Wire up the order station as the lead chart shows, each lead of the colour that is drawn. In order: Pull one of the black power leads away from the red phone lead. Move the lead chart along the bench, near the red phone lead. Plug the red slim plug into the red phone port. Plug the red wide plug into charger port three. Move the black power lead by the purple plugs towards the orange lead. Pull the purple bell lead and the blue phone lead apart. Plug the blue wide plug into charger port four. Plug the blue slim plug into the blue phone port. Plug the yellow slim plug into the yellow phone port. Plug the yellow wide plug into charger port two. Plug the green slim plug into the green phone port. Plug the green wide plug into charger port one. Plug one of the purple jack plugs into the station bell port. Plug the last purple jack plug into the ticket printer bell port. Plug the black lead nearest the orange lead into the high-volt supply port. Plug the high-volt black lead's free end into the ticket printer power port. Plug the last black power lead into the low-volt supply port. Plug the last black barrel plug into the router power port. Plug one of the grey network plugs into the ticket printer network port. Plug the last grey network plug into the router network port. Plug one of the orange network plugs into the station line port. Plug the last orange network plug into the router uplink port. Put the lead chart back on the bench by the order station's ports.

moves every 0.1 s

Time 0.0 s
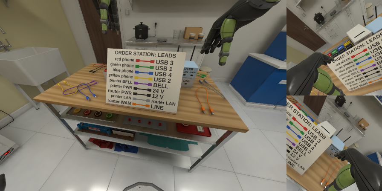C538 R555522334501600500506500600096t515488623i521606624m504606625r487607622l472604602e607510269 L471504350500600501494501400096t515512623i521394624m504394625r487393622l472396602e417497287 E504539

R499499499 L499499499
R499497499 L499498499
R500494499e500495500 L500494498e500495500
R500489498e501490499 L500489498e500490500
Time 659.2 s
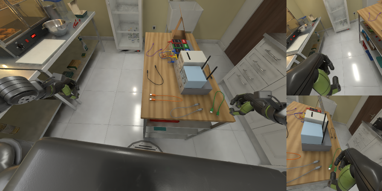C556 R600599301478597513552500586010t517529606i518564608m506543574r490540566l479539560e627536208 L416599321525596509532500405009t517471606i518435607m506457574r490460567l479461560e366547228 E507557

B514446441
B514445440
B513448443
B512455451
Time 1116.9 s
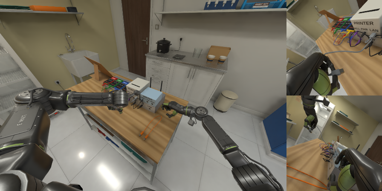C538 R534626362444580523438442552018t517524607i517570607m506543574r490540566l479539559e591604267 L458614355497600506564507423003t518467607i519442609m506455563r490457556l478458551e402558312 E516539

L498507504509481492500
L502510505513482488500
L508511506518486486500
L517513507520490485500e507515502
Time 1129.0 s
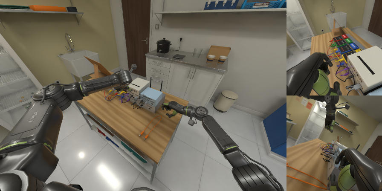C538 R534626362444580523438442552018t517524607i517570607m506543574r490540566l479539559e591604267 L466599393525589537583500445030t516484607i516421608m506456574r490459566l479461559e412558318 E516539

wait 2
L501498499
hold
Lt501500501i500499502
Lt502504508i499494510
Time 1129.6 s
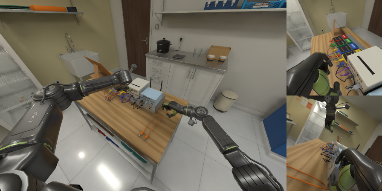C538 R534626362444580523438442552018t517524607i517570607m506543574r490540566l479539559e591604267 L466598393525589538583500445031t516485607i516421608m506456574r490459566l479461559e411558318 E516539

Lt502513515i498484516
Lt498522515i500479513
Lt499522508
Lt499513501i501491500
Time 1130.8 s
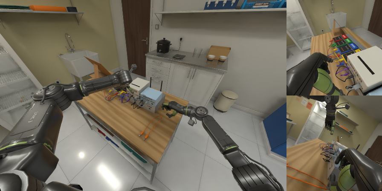C538 R534626362444580523438442552018t517524607i517570607m506543574r490540566l479539559e591604267 L466598393525589538583500445071t515512623i515396624m506456574r490459566l479461559e411558318 E516539

L501507503t500488501i500512501e506500503
L501508504t500487501i500511500
L501508504t500488500i500506499
L501507504t500487500i500508499
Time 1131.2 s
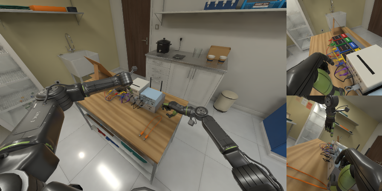C538 R534626362444580523438442552018t517524607i517570607m506543574r490540566l479539559e590604267 L467602396525589537583500445049t515497624i515410626m506456574r490459566l479461559e413559319 E516539

L501507504500500500500t500488500i500511500
L502507503t500488500i500511500
L502508503t500490500i500512500
L501508504t500491500i500512500
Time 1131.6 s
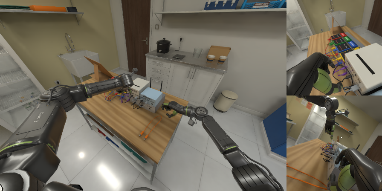C538 R534626362444580523438441552018t517524607i517570607m506543574r490540566l479539559e591604267 L467606398525589537583500445028t515483624i515423626m506456574r490459566l479461559e415561319 E516539

L501507504t500492500i500512500
L502507503t500491500i500506500
L502507502t500497500i500505500
L502507502t500496500
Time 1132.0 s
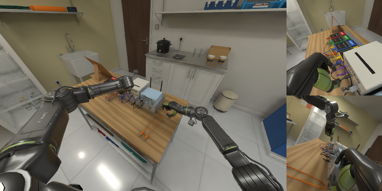C538 R534626362444580523438442552018t517524607i517570607m506543574r490540566l479539559e591604267 L468610400525589537583500445013t515473625i515434626m506456574r490459566l479461559e416563320 E516539

L502506502t500497499i500505499r500500499
L502506502500500500500t500489497i501511497m500500498r500500498l500500498
L502506502t500499500i500499500m500500501r500501500l500500501
L502506501m500500501r500500501l500500501
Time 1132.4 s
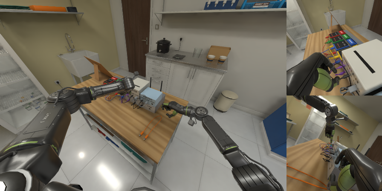C538 R534626362444580523438442552018t517524607i517570607m506543574r490540566l479539559e591604267 L469613401525589537583500445002t515467623i516442624m506456573r490460565l479461559e418565320 E516539

L502506501i499494501l500500501
L502506501
L502506502
L502506502
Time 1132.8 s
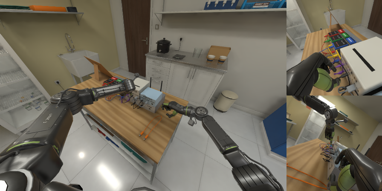C538 R534626362444580523438442552018t517524607i517570607m506543574r490540566l479539559e591604267 L469617402525590537583500445009t515471624i515436625m506456575r490460566l479461560e420566321 E516539

L502506501
L503506501
L502505501e506500502
L501502500
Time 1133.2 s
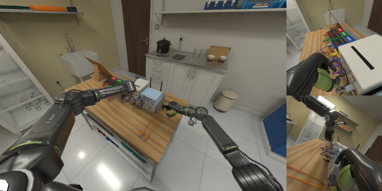C538 R534626362444580523438442552018t517524607i517570607m506543574r490540566l479539559e591604267 L470620403525590537583500445009t515471624i515436625m506456575r490460566l479461560e421567321 E516539

hold
hold
L501502500
L503505502
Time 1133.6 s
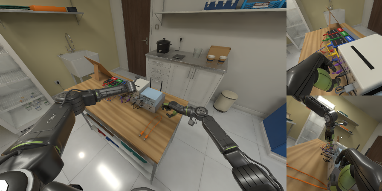C538 R534626362444580523438441552018t517524607i517570607m506543574r490540566l479539559e591604267 L471621404525589537583500445009t515471624i515436625m506456575r490460566l479461560e422567321 E516539

L504506503
L504505502
L503505502
L502504502
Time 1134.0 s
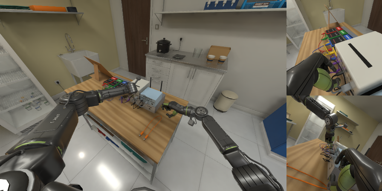C538 R534626362444580523438441552018t517524607i517570607m506543574r490540566l479539559e590604267 L472624406525590537583500445009t515471624i515436625m506456575r490460566l479461560e425569322 E516539

hold
L501500499
hold
hold
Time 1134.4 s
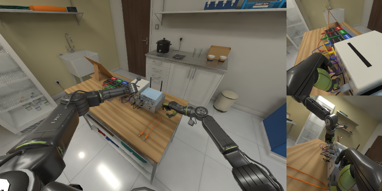C538 R534626362444580523438441552018t517524607i517570607m506543574r490540566l479539559e590604267 L472625406525589537583500445009t515471624i515436625m506456575r490460566l479461560e425569322 E516539

L499499500
L499501501
L499502500
L500502500
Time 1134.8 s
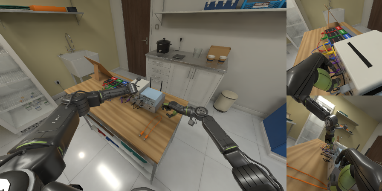C538 R534626362444580523438441552018t517524607i517570607m506543574r490540566l479539559e590604267 L472626407525590537583500445009t515471624i515436625m506456575r490460566l479461560e426570322 E516539

L500501499
hold
hold
hold
L500499500
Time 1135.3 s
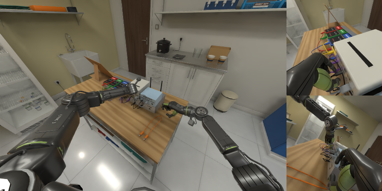C538 R534626362444580523438441552018t517524607i517570607m506543574r490540566l479539559e590604267 L472626407525589537583500445009t515471624i515436625m506456575r490460566l479461560e426570322 E516539

L500499501t500495500i500503500
hold
Lt500495500i501504500
Lt500496500i501504500
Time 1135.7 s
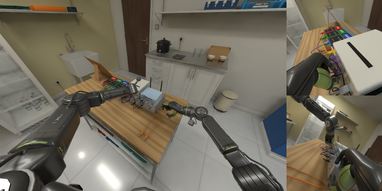C538 R534626362444580523438441552018t517524607i517570607m506543574r490540566l479539559e590604267 L472626407525589537583500445003t515466624i516439625m506456575r490460566l479461560e426570322 E516539

Lt499496500i500504500
Lt500496500i500504500
Lt500496500i500499500
Lt500497499i500503499r500500499
Lt501491496i502510496m500500497r500500497l500500498
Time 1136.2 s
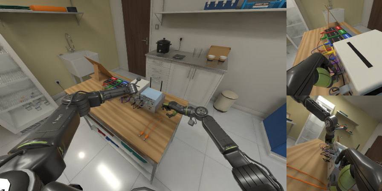C538 R534626362444580523438441552018t517524607i517570607m506543574r490540566l479539559e590604267 L472626407525589537583500445000t515462624i516442625m506456574r490460565l479461559e426570322 E516539

Lt502485494i503517494l501500497
Lt502484494i503516494m500500497r500500497
Lm500500497r500500497l501499497
Lm500500497r500500497
Lt501485494m500500497r500500497l500500498
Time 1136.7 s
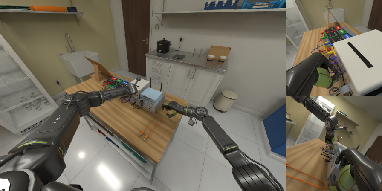C538 R534626362444580523438441552018t517524607i517570607m506543574r490540566l479539559e591604267 L472626407525589537583500445000t516461624i517443625m507456570r490460561l479460555e426570322 E516539

Lt500489496i501510496m500500497r500500497l500500498
Lt501491497i501509497m500500497l500500498
Lt500495498i500505498r499499499l500499499
Lm499500500r499499500l500499500
L501498499m500500502r500499502l500500502
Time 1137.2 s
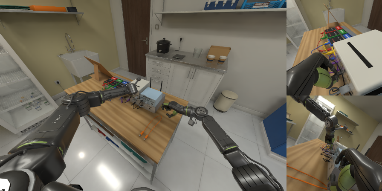C538 R534626362444580523438441552018t517524607i517570607m506543574r490540566l479539559e590604267 L472626407525589537583500445000t515462624i516443625m506456566r490459559l479460553e426570322 E516539

L502498500
L502498500m500500502r500500502
L502498500l501500501
L503498500
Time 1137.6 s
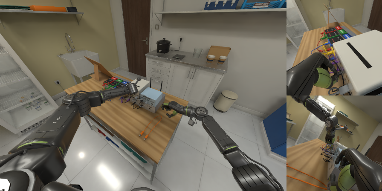C538 R534626362444580523438441552018t517524607i517570607m506543574r490540566l479539559e591604267 L472626408525590537583500445000t515461623i516443625m506456569r490459561l479460555e427570322 E516539

L503498500
L502499500t501497500m500500501r500500501
L502500500
hold
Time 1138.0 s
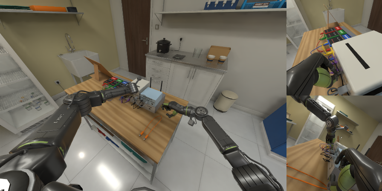C538 R534626362444580523438441552018t517524607i517570607m506543574r490540566l479539559e591604267 L473626408525589537583500445000t515458623i516445624m506456570r490459562l479460556e428570323 E516539

L501500499
L501500499t501498499
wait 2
Lt500499500i500502500
Lt500500501i500499500
Lt500502500i500498500
Lt500505500i500496500
Lt500505500i500495500
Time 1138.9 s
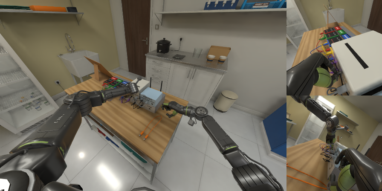C538 R534626362444580523438441552018t517524607i517570607m506543574r490540566l479539559e590604267 L473626408525589537583500445000t515460623i516443624m506456570r490459562l479460556e428570323 E516539

Lt500504500i499496500
Li499497500
hold
L498499498
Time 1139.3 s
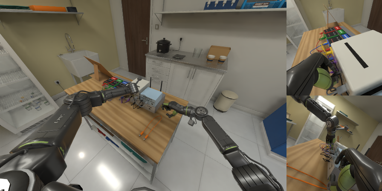C538 R534626362444580523438441552018t517524607i517570607m506543574r490540566l479539559e590604267 L473626408525589537583500445001t515464623i516439624m506456570r490459562l479460556e428570322 E516539

L497499497
L497500496t500504501i500500501m500500502r500500502l500500502
L498501497t500505501i500499501
L499502498t500505501i500498501m500501503r500500502l500501502
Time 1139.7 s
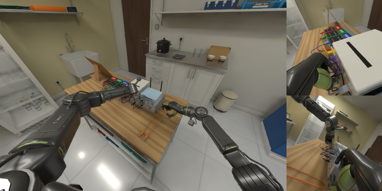C538 R534626362444580523438441552018t517524607i517570607m506543574r490540566l479539559e591604267 L472627408525590537583500445004t515466624i516438625m506456571r490459564l479460557e427571322 E516539

L500502498m500500502r500500502
Lt500502500i499499500m500500502l500500501
Lr500501501l500500501
Lt500501500
hold
L500499499
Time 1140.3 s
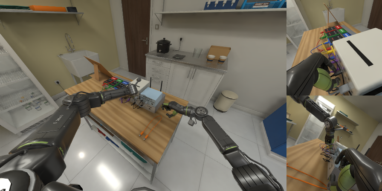C538 R534626362444580523438441552018t517524607i517570607m506543574r490540566l479539559e590604267 L472628407525589537583500445008t515470624i515437625m506456574r490460566l478461559e427571322 E516539

hold
L499499499
Lt500495500i500504500
hold
L500498499
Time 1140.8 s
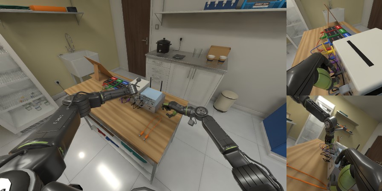C538 R534626362444580523438441552018t517524607i517570607m506543574r490540566l479539559e590604267 L472628407525589537583500445003t515466624i516440625m506456574r490460566l478461559e427571322 E516539

Lt500496500i501504500
Lt500496500i501504500
Lt500501500i501504500
Lt500496498i500504498
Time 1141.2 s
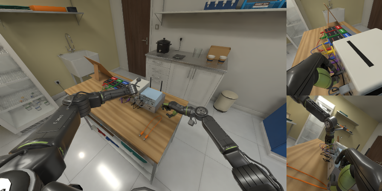C538 R534626362444580523438441552018t517524607i517570607m506543574r490540566l479539559e591604267 L472628408525589537583500445001t515465625i516442626m506456574r490460566l478461559e427571322 E516539

Lt501488496i501511496m500500498r500499498l501500498
Lt502480493i503517493m500500497r500500497
Lt502480493i503517493m500500497r500500497l501500497
Li503518493m500500497r500500497
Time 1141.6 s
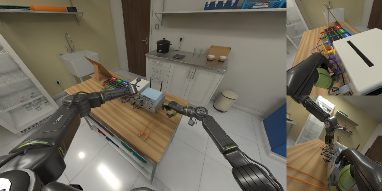C538 R534626362444580523438441552018t517524607i517570607m506543574r490540566l479539559e590604267 L472628408525589537583500445000t515463624i516443625m506456571r490460563l479461556e427571322 E516539

Lm500500497r500500497l500500498
Lm500500497r500500497l500500498
Lm500500497r500500497l500499498
hold
Lm500500497r500499498l500499498
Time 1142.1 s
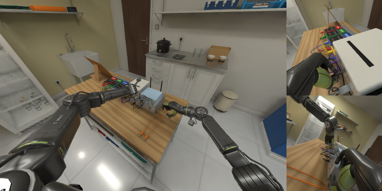C538 R534626362444580523438441552018t517524607i517570607m506543574r490540566l479539559e591604267 L472628408525589537583500445000t515463624i516443625m507456566r490460558l479460553e427571322 E516539

hold
Lt503478491i504521490m500500497r499499498l500499498
L501499499t504475489i505525488
L501498500t504474488m500499498r500499499l500499499
L502498500r500498499
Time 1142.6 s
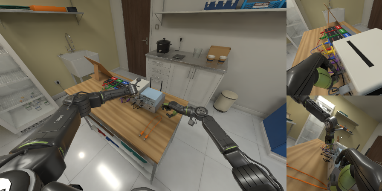C538 R534626362444580523438441552018t517524607i517570607m506543574r490540566l479539559e591604267 L472628408525590537583500445000t515463624i516443625m507455563r490458557l478458551e427571322 E516539

L502498500i505525488
L503498501
hold
L503497501
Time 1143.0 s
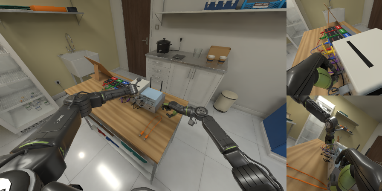C538 R534626362444580523438442552018t517524607i517570607m506543574r490540566l479539559e591604267 L472628408525590537583500445000t514462624i516443625m507455563r490457556l478458551e428571322 E516539

L504497501
L504498501
hold
hold
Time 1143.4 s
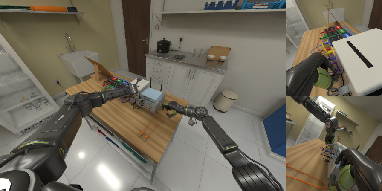C538 R534626362444580523438442552018t517524607i517570607m506543574r490540566l479539559e591604267 L472628409524590537584500445000t513462623i516443625m507455563r490457556l478458551e428571323 E516539

hold
Lt507474488i506528486
L505498500t507473487i506528485
hold
hold
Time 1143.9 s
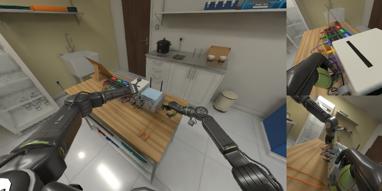C538 R534626362444580523438442552018t517524607i517570607m506543574r490540566l479539559e591604267 L473628408524590537584500445000t514461623i516442625m507455563r490457556l478458551e429571323 E516539

hold
L504497501
L505497501
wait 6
L504498500
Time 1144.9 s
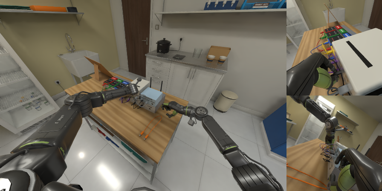C538 R534626362444580523438442552018t517524607i517570607m506543574r490540566l479539559e591604267 L473628408524590537584500445000t514461623i516442625m507455563r490457556l478458551e429571323 E516539

L502498499
L501499498
L501499498
L500499498
